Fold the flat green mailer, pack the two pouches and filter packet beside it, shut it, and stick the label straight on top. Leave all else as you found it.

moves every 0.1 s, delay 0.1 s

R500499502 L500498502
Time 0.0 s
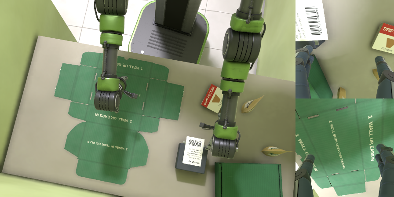C580 R472820309500600500469500405126t500425646i512574647m488574647e472735374 L572820270500600500531500595126t500575645i512426647m488426647e574727331

hold
hold
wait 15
R498500502499501500500t500501500i500499500m500499500 L499499503499499500500t500499500i500501500m500501500
R493503506498507500500t500509500i500491500m500491500 L498501504496493501500t500491500i500509500m500509500
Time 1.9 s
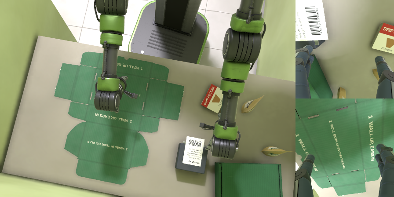C580 R472820309500600500469500405126t500425646i512574647m488574647e472735374 L572820270500600500531500595126t500575645i512426647m488426647e574727331

R486507510496513500500t500512500i500488500m500488500 L496503506493487502500t500488500i500512500m500512500
R482508514495518499500t500511500i500489500m500489500 L495503508491481502500t500489500i500511500m500511500
R479509516494521499500t500510499i500490499m500490499 L494503511491479503500t500489500i500511500m500511500
R480507518494521498500t500511500i500489500m500489500 L494502513491478503500t500489500i500511500m500511500
R481507519494522498500t500511500i500489500m500489500 L494501514492478504500t500489500i500511500m500511500
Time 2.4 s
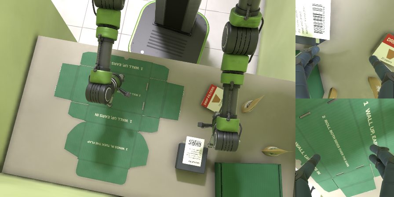C580 R465823314500600494447495415097t500442646i512556647m488556647e468742385 L570822272499599489508511599098t500558646i512443647m488443647e576738343

R482505520495522498500t500512500i500488500m500488500 L494500516493478504500t500489500i500511500m500511500
R483503521495522498500t500511498i500489497m500489497 L494499517494478505500t500489498i500511497m500511497
R485501523495521498500t500511493i500489492m500489492 L494498519495478505500t500489494i500511493m500511493
R486500524496521498500t500512487i500488486m500488486 L494497521495478506500t500488489i500512488m500512488
R487498525496521497500t500512486i500488487m500488487 L494496524496478506500t500488485i500512486m500512486
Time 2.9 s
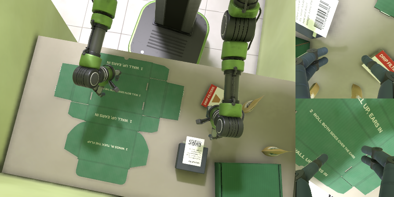C580 R458825321500599487424492435061t500460640i512538640m488538640e467750399 L567822278498598480476519595063t500541641i512461641m488461641e578747358

R488497525496521497500t500511490i500490491m500490491 L494495526497478506500t500489489i500511490m500511490
R490495526496521496500t500505498i500497499m500497499 L493493527498478507500t500498500i500501500m500501500
R492493526497521496500t500501498i500499498m500499498 L493492528499478507500t500492497i500505498m500505498
R493491526497521496500t500504497i500495498m500495498 L493491530500479508500t500499500i500500499m500500499
R495489527497521495500t500512493i500489495m500489495 L492490531500479508500t500494498i500507495m500507495
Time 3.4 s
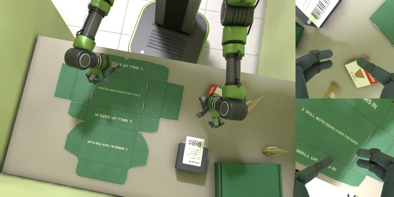C580 R454823331501598482408494461043t500469630i512529631m488529631e468754414 L564819289496597476446518582041t500529631i512471632m488471632e580753374

R496487528497521495500t500502500i500499500m500499500 L492489533501480509500t500500499i500501499m500501499
R498486528497521494500t500498501i500502501m500502501 L491488534502480509500
R499484528497520494500 L490486536502481509500
R501482528497520494500t500497501 L490485537503481510500t500501499
R502480528497520493500 L489484539504482510500
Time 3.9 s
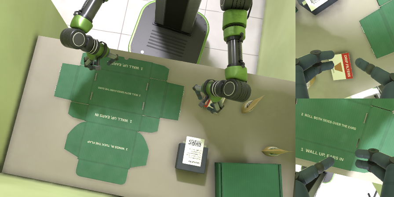C580 R452817342503597478401500490039t500471629i512527631m488527631e473757429 L560814302491597476424509564039t500529630i512473631m488473631e581756391

R504479528497519493500 L489483540505482511500
R506477528497519492500 L488481541505483511500
R507476527497519492500 L487479541506484512500
R509473527497519492500 L487478542506484512500
R509473525497517492500 L487478541507486512500
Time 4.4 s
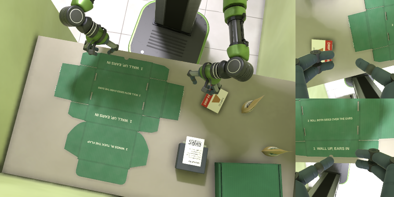C580 R454808353507596473402511517040t500471629i512528631m488528631e482756443 L554806318481596479410492544040t500529629i512472631m488472631e581756409

R507480518498512494500 L490483530505490509500
L494490517
R502496504
hold
L500500501
